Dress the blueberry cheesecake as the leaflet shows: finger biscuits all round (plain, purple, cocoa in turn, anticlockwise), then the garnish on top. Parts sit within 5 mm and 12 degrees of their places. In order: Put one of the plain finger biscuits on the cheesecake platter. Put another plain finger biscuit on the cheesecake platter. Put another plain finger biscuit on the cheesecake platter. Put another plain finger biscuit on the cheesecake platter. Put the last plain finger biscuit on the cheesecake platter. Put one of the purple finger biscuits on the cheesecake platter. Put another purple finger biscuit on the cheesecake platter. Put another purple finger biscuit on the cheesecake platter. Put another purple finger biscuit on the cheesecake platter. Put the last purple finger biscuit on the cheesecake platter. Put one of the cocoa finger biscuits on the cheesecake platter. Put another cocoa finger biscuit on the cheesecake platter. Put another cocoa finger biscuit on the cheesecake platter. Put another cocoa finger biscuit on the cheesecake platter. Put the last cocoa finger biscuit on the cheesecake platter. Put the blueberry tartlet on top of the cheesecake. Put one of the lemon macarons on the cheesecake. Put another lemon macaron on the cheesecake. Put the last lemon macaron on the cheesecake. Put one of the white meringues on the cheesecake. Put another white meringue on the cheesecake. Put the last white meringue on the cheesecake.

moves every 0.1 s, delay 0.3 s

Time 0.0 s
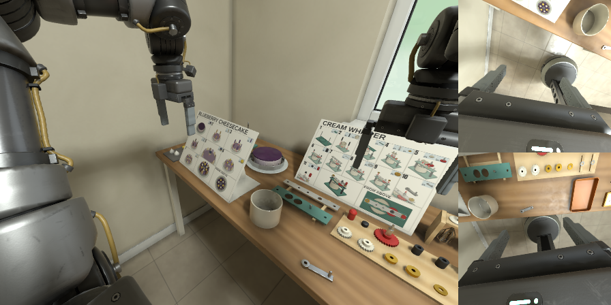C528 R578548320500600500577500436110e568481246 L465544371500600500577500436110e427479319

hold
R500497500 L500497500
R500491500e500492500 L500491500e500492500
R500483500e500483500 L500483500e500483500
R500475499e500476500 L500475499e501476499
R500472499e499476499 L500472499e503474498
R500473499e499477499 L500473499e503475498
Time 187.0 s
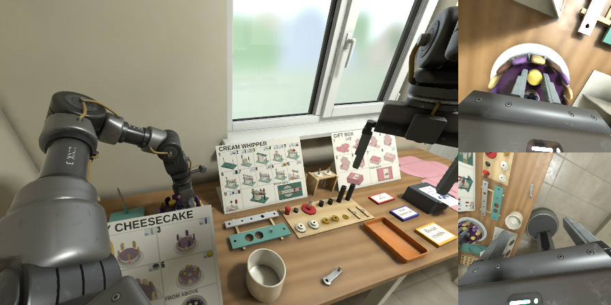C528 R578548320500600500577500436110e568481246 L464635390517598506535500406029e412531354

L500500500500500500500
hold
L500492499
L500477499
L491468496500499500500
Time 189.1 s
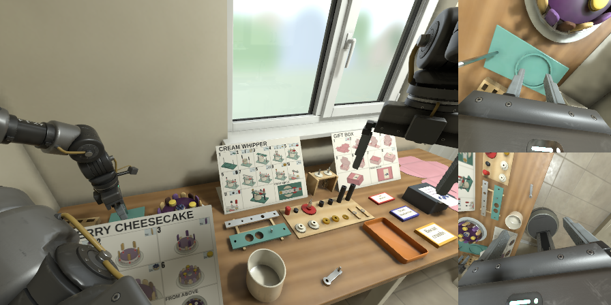C528 R578549320500600500577500436110e568481246 L404623366507600505560500420040e381516316

L455499456498492502500
L460499452498492502500
L464499448498491502500
L470500445498491502500
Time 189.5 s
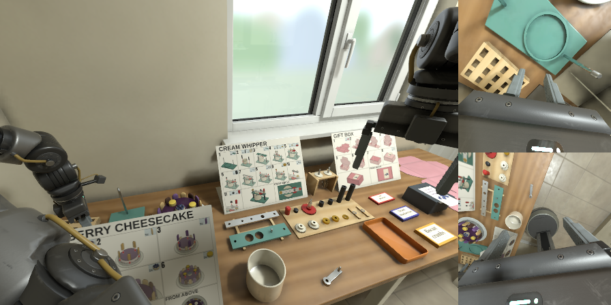C528 R578549320500600500577500436110e568481246 L382624349503600503569500428040e378510300

L476501443497492502500
L482501440497492502500
L488502439497492502500
L494504437497491502500e505491466
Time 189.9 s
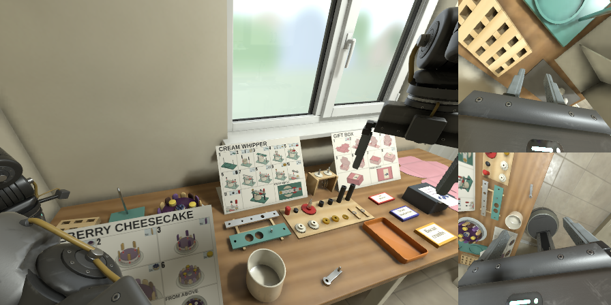C528 R578549320500600500577500436110e568481246 L370623332501600501576500435040e377507289

L499508437498492502500e508488479
L504511439497492502500e510486495
L507515441497492502500e507491506
L510522445497492501500e499502511
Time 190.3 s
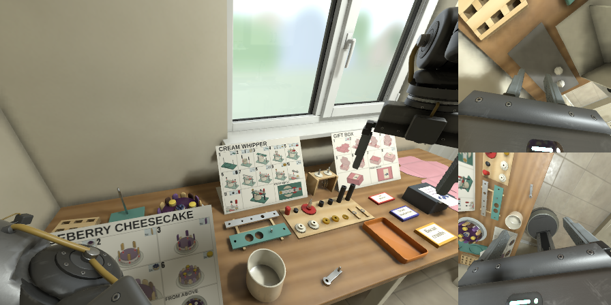C528 R578548320500600500577500436110e568481246 L364625304498600497584500446040e378502273

L510528453498494501500e491513515
L507532468499496501500e484524512
L504529482
L502517493
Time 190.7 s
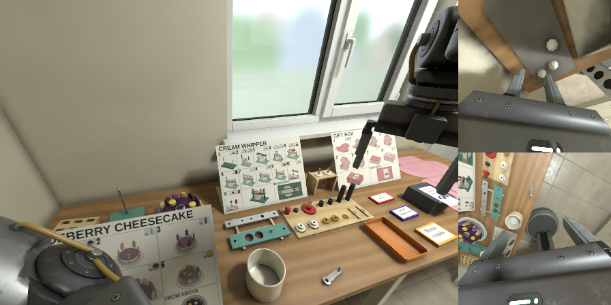C528 R578548320500600500577500436110e567481246 L367632281497600493589500455040e378502276

hold
hold
L501499500
hold
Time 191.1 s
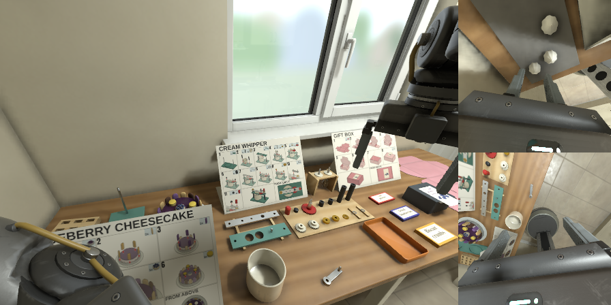C528 R578548320500600500577500436110e568481246 L369641275496600493590500457040e374509277

hold
L499509501
L499517501
L500520501
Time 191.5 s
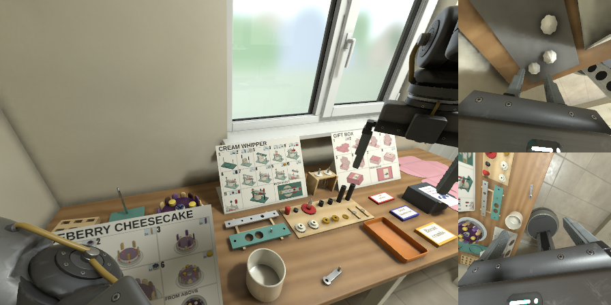C528 R578548320500600500577500436110e568481246 L369641275496600492590500457040e374509277

L500516501
L500510500
L500506500
hold
